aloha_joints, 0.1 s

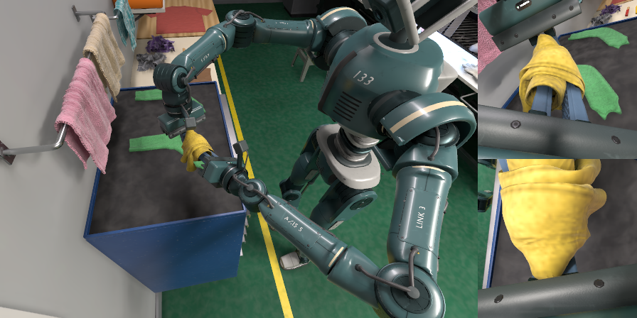R joints 97 5 -95 58 -73 86 -69, 539 19 1110, -9 14 -99, 86 51 0, 3. L joints 73 57 -90 113 3 1 -144, 511 63 1138, 51 -84 -16, -73 -33 -60, 12. Torso joints 506. Base. Camera 506 489 1639, -14 -60 -79, -98 18 4
[1.275, 0.987, -1.576, 1.968, 0.044, 0.022, -2.517, 0.11, 1.686, 0.089, -1.664, 1.011, -1.272, 1.500, -1.199, 0.03, 0.506, 0.000, 0.000, 0.000]

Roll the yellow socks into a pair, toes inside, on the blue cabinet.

[1.272, 0.996, -1.575, 1.975, 0.062, 0.022, -2.494, 0.11, 1.686, 0.089, -1.663, 1.011, -1.272, 1.500, -1.199, 0.04, 0.506, 0.000, 0.000, 0.000]
